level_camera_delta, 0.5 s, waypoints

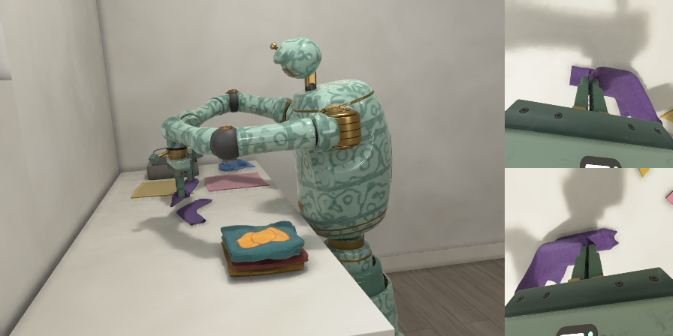R -258 375 1598, -3 100 -5, 48 6 88, 3. L -262 374 1382, -3 100 4, -44 -5 90, 4. Base. Camera 1282, -1 22 98, 100 6 0

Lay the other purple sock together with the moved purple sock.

R498500510501499500497 L500500510501500500502 B500500500
